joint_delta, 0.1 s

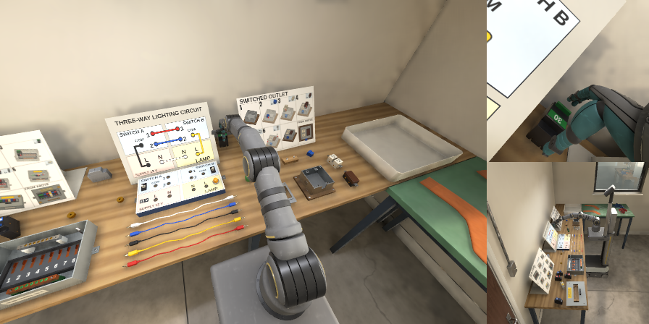R joints 5 63 5 47 2 20 0, 759 -4 95, 24 9 -97, 97 -8 23, 81, tips 13 -8 104, 18 86 105, 3 86 105. Torso joints 560. Base. Camera 16 133 682, 64 -22 -74, -32 -95 0

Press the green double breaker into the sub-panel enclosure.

R496555501423499492496500t500500500i500500500m500500500 B500500500
